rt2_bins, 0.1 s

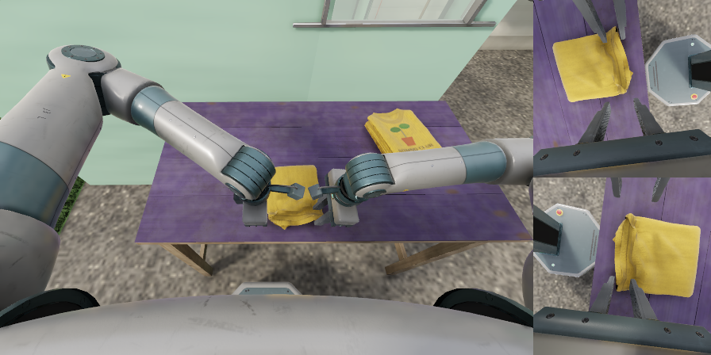R 380 -152 34, 10 16 -98, 99 0 10, 34. L 373 15 80, 17 -5 -98, -99 0 -17, 52. Base. Head 0 58. Camera 124 -1 650, 53 0 -85, 0 -100 0

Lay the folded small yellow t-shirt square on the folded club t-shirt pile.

0 128 128 133 128 128 128 187 132 127 129 127 130 128 157 128 128 128 128 128
